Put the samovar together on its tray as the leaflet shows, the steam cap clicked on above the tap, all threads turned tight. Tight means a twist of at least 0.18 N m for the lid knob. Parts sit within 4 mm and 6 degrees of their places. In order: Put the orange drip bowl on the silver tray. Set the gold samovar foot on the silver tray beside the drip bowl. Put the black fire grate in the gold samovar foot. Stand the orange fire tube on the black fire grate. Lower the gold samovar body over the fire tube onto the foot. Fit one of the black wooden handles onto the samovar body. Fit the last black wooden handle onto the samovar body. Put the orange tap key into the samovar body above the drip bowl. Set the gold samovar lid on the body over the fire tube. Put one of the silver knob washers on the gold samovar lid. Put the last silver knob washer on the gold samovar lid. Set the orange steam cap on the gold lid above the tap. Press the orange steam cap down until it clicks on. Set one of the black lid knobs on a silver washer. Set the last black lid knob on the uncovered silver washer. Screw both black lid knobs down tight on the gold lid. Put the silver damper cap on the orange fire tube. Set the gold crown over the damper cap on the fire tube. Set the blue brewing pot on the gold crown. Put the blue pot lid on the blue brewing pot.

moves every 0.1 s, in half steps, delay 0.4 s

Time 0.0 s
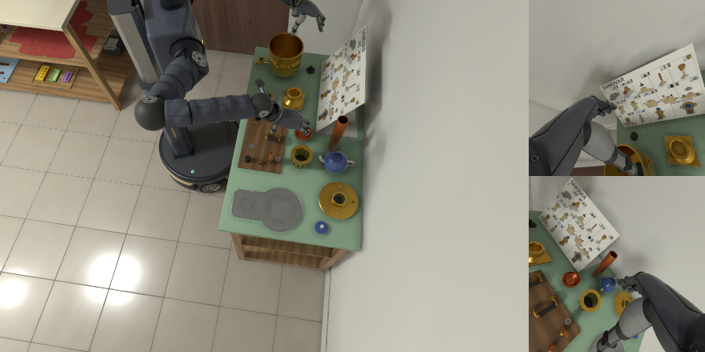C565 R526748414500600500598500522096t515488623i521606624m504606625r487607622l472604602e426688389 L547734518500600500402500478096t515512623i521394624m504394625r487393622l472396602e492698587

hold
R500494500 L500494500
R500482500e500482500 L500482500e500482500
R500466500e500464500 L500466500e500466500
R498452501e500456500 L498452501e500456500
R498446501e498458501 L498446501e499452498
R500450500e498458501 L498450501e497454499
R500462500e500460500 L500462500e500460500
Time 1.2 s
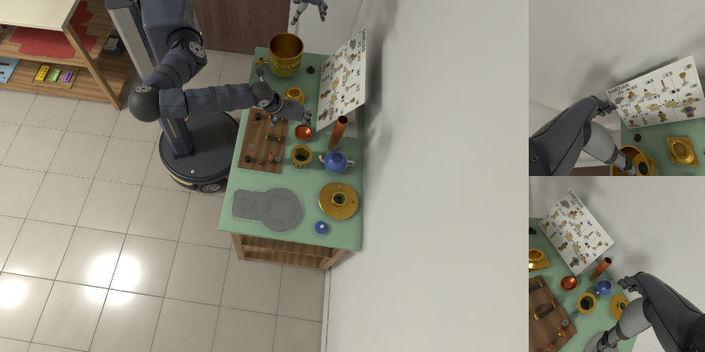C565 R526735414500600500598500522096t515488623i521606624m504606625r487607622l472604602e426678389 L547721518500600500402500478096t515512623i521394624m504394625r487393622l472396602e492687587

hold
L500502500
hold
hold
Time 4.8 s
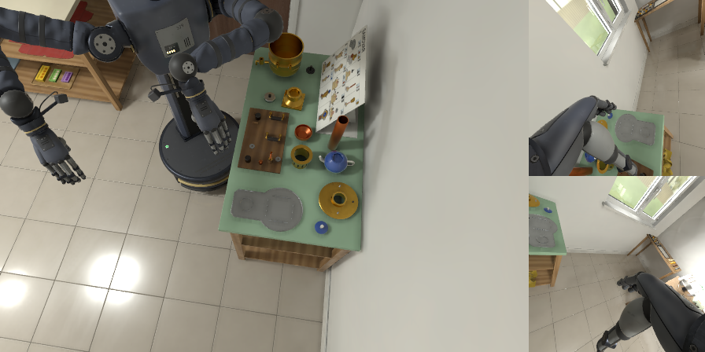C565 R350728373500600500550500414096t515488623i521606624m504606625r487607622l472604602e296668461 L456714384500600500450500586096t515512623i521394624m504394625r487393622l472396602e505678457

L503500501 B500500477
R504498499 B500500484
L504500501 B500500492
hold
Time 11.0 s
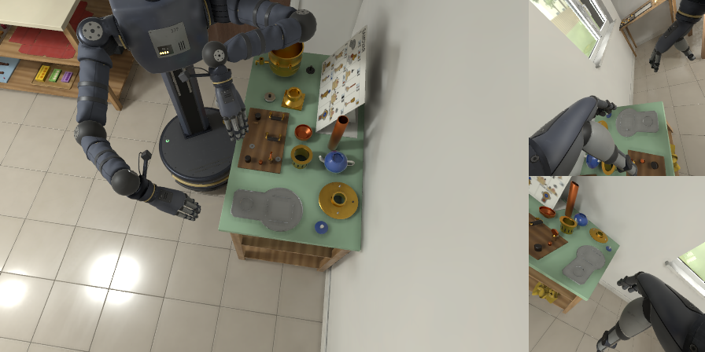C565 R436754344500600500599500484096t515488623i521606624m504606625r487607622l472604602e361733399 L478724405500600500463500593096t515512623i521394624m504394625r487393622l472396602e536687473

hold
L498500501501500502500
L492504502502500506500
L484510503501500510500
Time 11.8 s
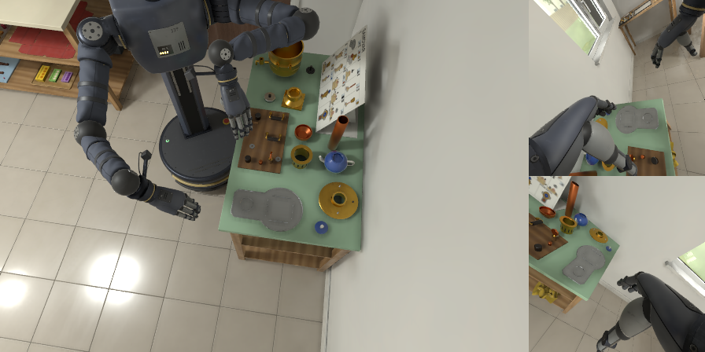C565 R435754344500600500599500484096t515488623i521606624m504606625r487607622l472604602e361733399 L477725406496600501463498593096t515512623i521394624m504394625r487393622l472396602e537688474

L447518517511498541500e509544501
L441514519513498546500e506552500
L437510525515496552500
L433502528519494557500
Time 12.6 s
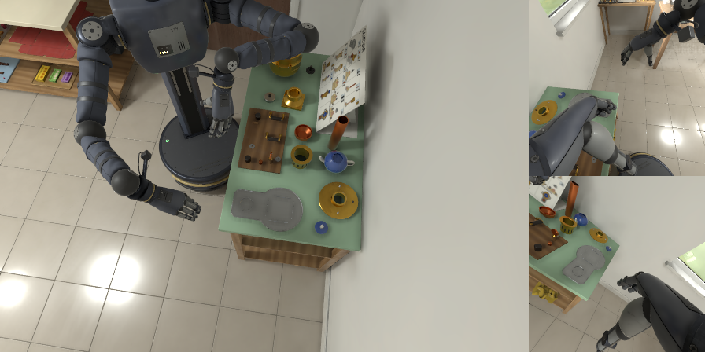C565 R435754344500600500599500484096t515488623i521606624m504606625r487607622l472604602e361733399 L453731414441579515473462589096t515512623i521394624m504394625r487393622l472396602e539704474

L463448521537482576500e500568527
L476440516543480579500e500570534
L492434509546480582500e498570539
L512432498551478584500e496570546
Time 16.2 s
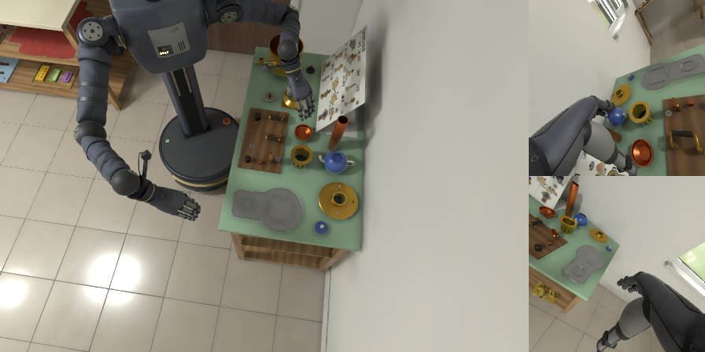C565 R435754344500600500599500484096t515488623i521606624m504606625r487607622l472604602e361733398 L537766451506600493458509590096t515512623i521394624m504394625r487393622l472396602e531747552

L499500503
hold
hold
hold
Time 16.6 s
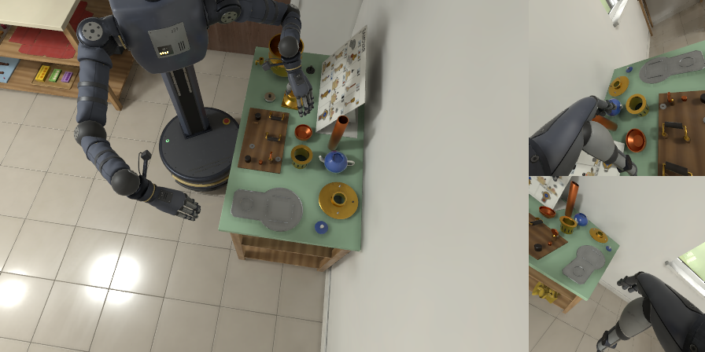C565 R435754344500600500599500484096t515488623i521606624m504606625r487607622l472604602e361733398 L536765455500600500452500588096t515512623i521394624m504394625r487393622l472396602e532746552

Lr500504501
Li501500500m501500500r500524499l501512505
Li502500500m502500500r501558481l504543504
Lr502560455l507563481
Li502500500r503540449l506551456
Ll503524456
Ll501502474
Ll500500494
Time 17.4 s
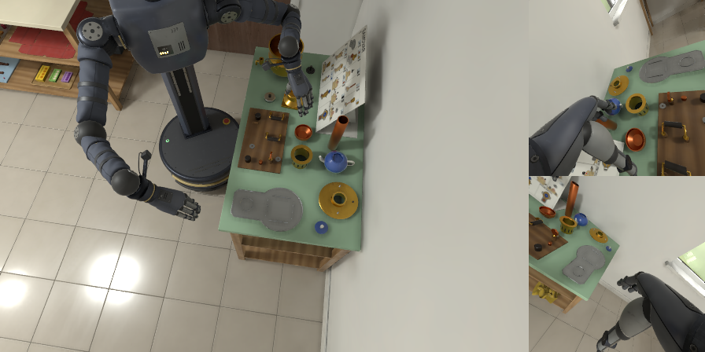C565 R435754344500600500599500484096t515488623i521606624m504606625r487607622l472604602e361733398 L536766455500600500452500588096t515512623i522395624m505394625r487436614l474424609e532746552

L504510501t500499500i500503501r500499496l500499497
L516540499t500494502i500505502m500503501l500500497
L530574496t500499500i500502501m501500500l500499498
L540596493t500499501m500502500
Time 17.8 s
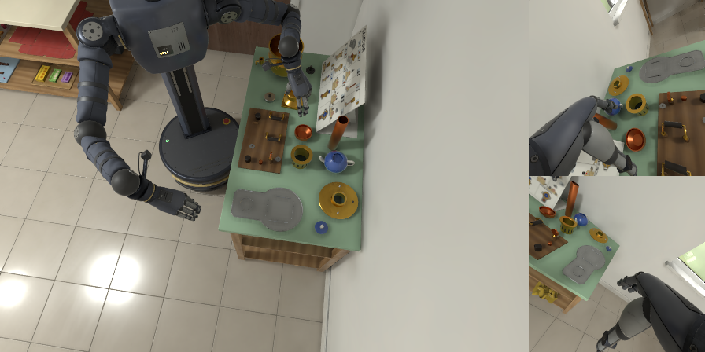C565 R435754344500600500599500484096t515488623i521606624m504606625r487607622l472604602e361733398 L536765455500600500452500588096t515512623i524395624m506394625r490461569l479461562e532746552

L544608494
L546610493
L540604493m500501500
L528588495
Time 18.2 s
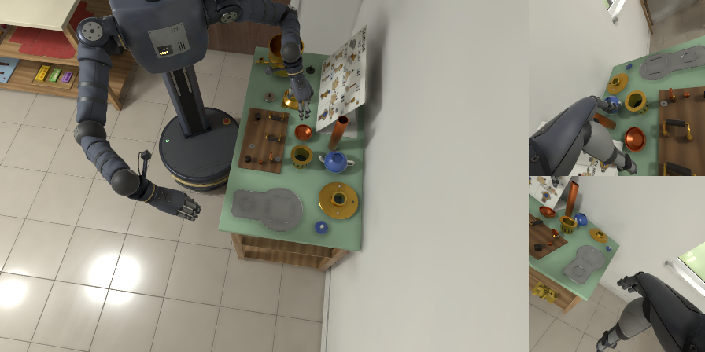C565 R435754344500600500599500484096t515488623i521606624m504606625r487607622l472604602e361733398 L540776454500600500452500588096t515509624i524398626m506395626r490460566l478461560e528750554

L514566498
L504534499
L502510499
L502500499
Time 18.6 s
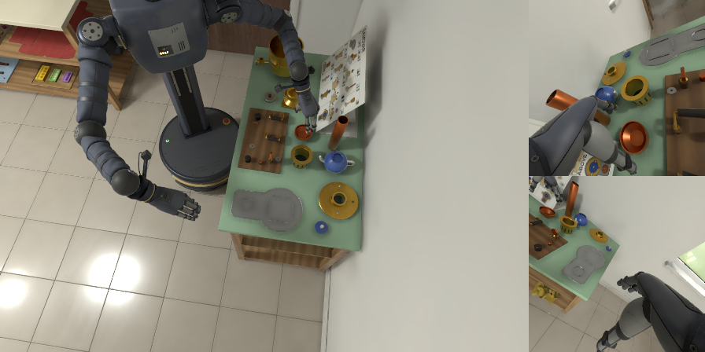C565 R435754344500600500599500484096t515488623i521606624m504606625r487607622l472604602e361733398 L549799453500600500452499588096t515510624i524397625m506396625r490460566l478461560e523756553

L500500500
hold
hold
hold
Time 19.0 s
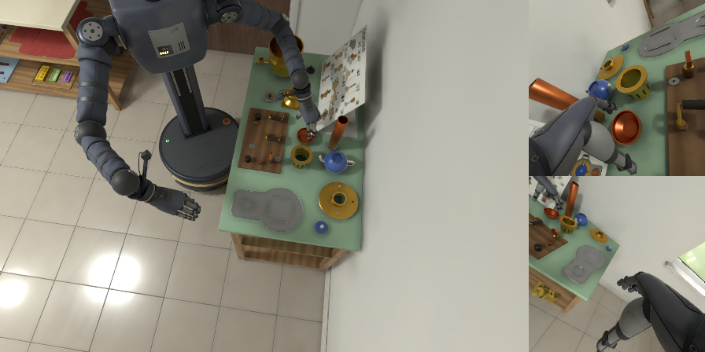C565 R435754344500600500599500484096t515488623i521606624m504606625r487607622l472604602e361733398 L551806453500600500452500588096t515510624i524397625m506397625r490460566l478461560e522758553

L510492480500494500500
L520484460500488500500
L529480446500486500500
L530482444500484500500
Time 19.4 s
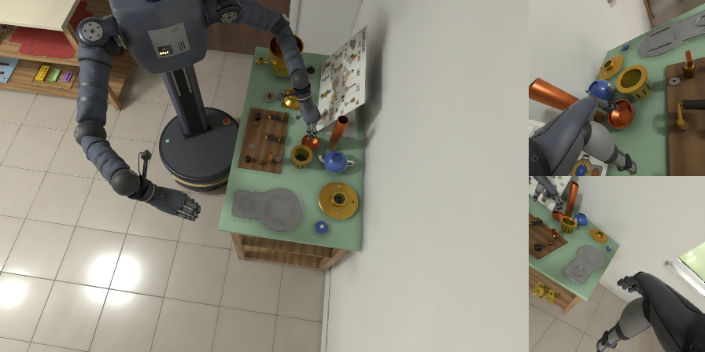C565 R435754344500600500599500484096t515488623i521606624m504606625r487607622l472604602e361733398 L551806453500600500452500588096t515510624i524397625m506397625r490460566l478461560e522758553

L520502460500488500500
L508522480
L503522495
hold
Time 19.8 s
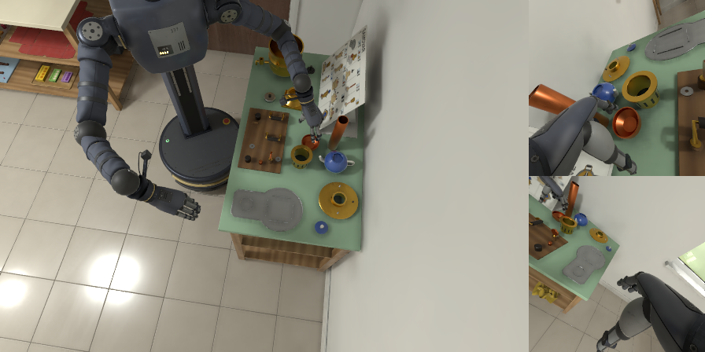C565 R435754344500600500599500484096t515488623i521606624m504606625r487607622l472604602e361733398 L555803444500600500445500584096t515510624i524397625m506397625r490460566l478461560e525761541

hold
hold
hold
hold
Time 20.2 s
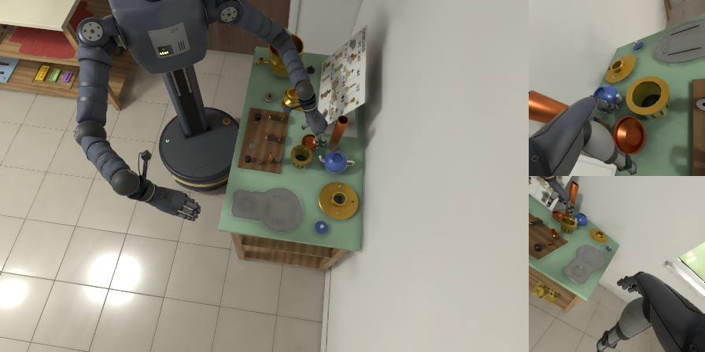C565 R435754344500600500599500484096t515488623i521606624m504606625r487607622l472604602e361733398 L557806440500600500442500581096t515510624i524397625m506397625r490460566l478461560e524763537

hold
Le509488503
Le526468508
Le537456511
L500500500e540452508
L500500500e535454505
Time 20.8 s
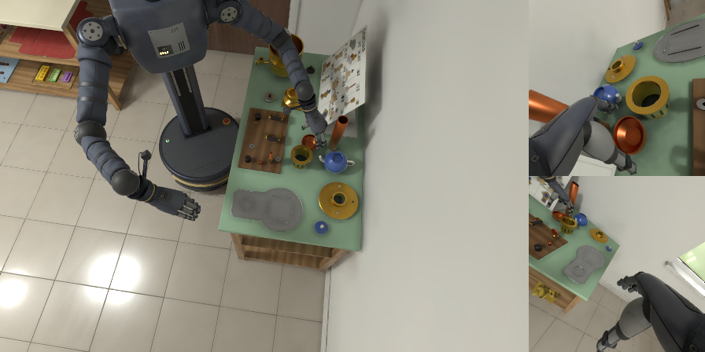C565 R435754344500600500599500484096t515488623i521606624m504606625r487607622l472604602e361733398 L557806440500600500442500581096t515510624i524397625m506397625r490460566l478461560e525762538

Le521472501
hold
hold
hold
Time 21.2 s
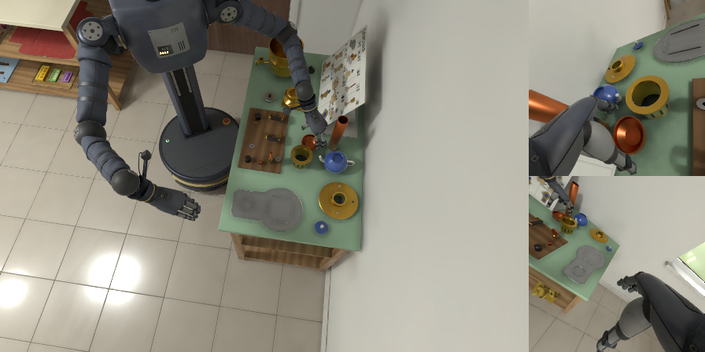C565 R435754344500600500599500484096t515488623i521606624m504606625r487607622l472604602e361733399 L557806440500600500442500581096t515510624i524397625m506397625r490460566l478461560e531755539

hold
L502516499500498500500
L501532497
L501540497
L501538497
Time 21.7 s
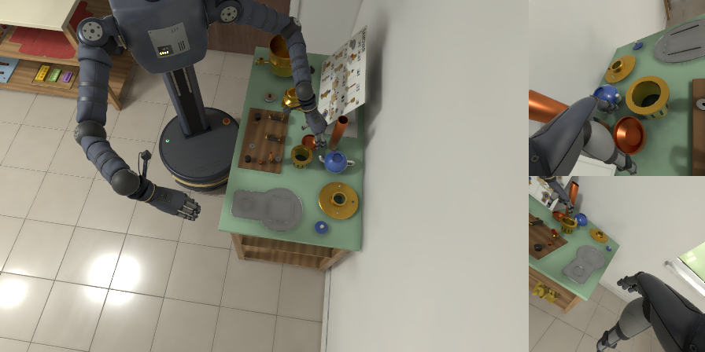C565 R435754344500600500599500484096t515488623i521606624m504606625r487607622l472604602e361733398 L557806440500600500442500581096t515510624i524397625m506397625r490460566l478461560e533751540

L500532500
L500520500
hold
L500502500
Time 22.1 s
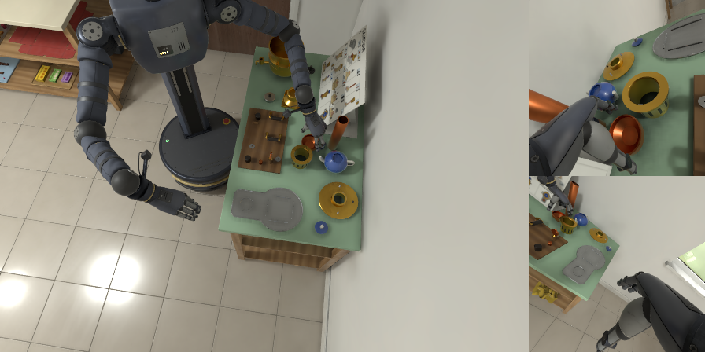C565 R435754344500600500599500484096t515488623i521606624m504606625r487607622l472604602e361733398 L558812439500600500441500581096t515510624i524397625m506397625r490460566l478461560e532754538

hold
hold
Lt500494501i500503500m500504500
Lt500487501i500511500m500512500
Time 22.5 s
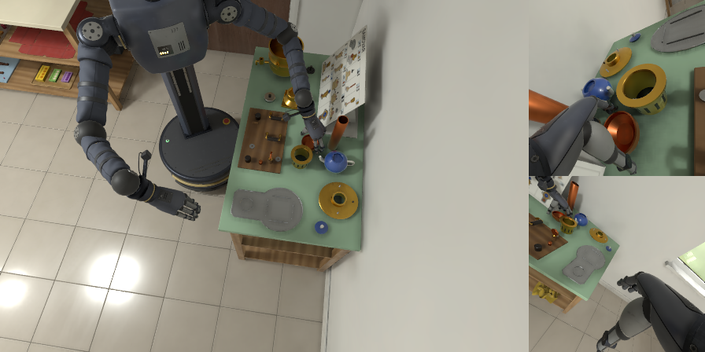C565 R435754344500600500599500484096t515488623i521606624m504606625r487607622l472604602e361733398 L558817439500600500441500581096t515510624i524397625m506397625r490460566l478461560e530756538

Lt500487500i500511500
Lt500490500i500510500m500512500
Lt500502500i500498500m500499500
Lt500497501i500500501m500501500r500500499l501500499
Lt500490501i499502501m500503500r500500497l501500497
Lt500485500i499508500m500508499
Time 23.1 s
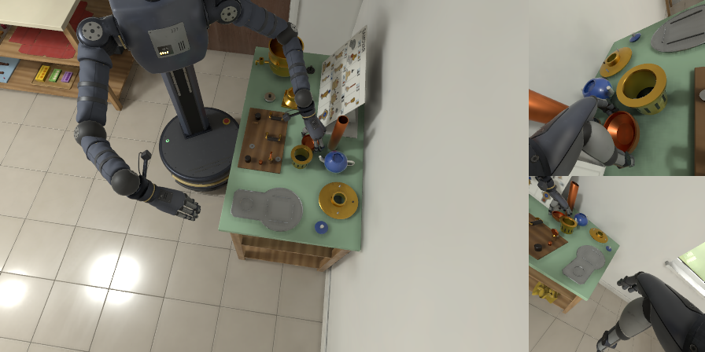C565 R435754344500600500599500484096t515488623i521606624m504606625r487607622l472604602e361733398 L558817439500600500441500581075t515498625i524408626m506407625r490460566l478461560e530756538

L498494501r500500497
L488472508t500489500r500500497l501500497
L474446517t500488500
L447436532r500500497
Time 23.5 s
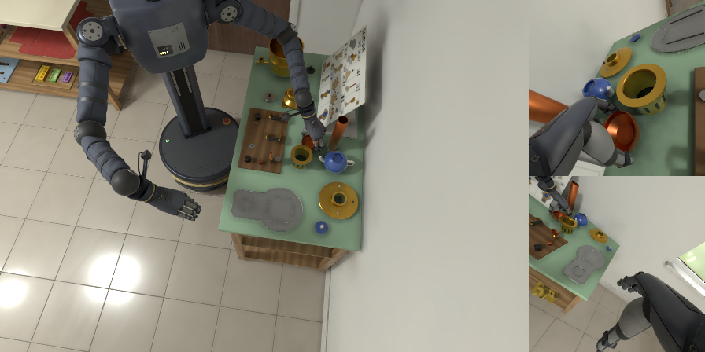C565 R435754344500600500599500484096t515488623i521606624m504606625r487607622l472604602e361733398 L558817439500600500441500581074t515497625i524408626m506407626r490460564l479461558e530756538

L422436544r500500497l500500498
L408438547
L403440538t500487500r500499497l500500498
L397450513501500502500
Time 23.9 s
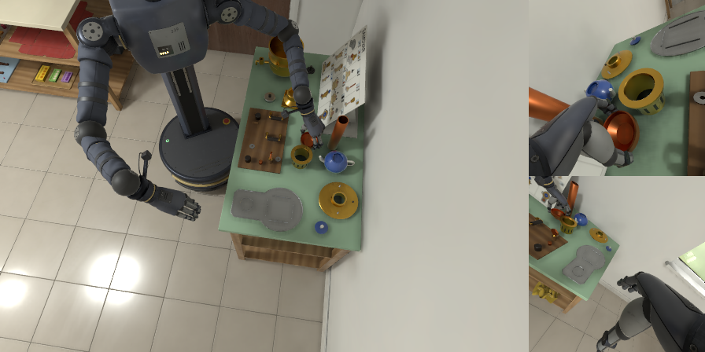C565 R436754344500600500599500484096t515488623i521606624m504606625r487607622l472604602e361733398 L555811441500600500441500581073t515497625i523409626m506408625r490460561l479461555e531754541

L394462484
L399476455r499499499l500499499
L404486432
L408494418
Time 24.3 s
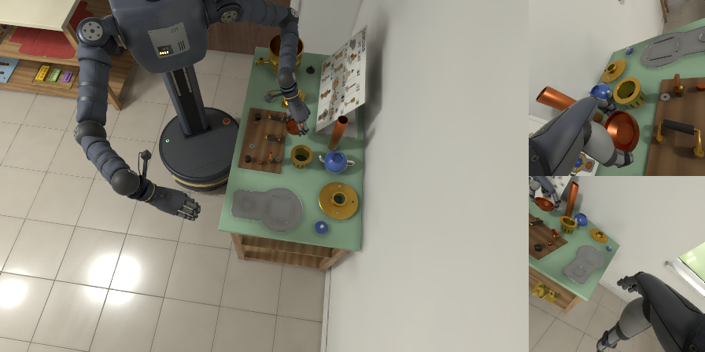C565 R435754344500600500599500484096t515488623i521606624m504606625r487607622l472604602e361733398 L534796450501600500441501581073t515497625i523409626m506408625r491460558l479461553e530750550

L413498415m500507500r500498499l500499499
L416502412
L420504410
L431508405
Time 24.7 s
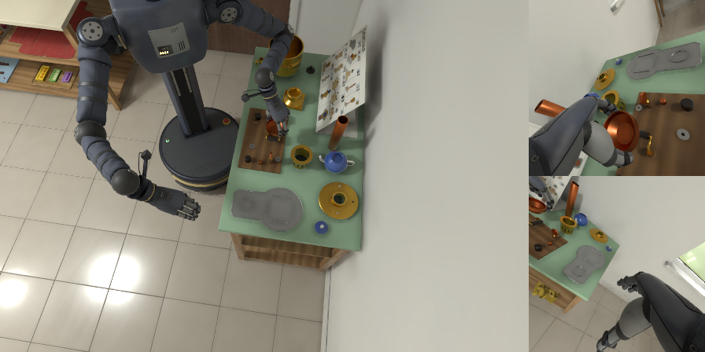C565 R435754344500600500599500484096t515488623i521606624m504606625r487607622l472604602e361733398 L512791440500600500441500581073t515497625i523409626m506408625r490459557l479460552e523766530

L443514397e450508399
L458522392e456498405
L472530389e459492414
L487536389e463486419
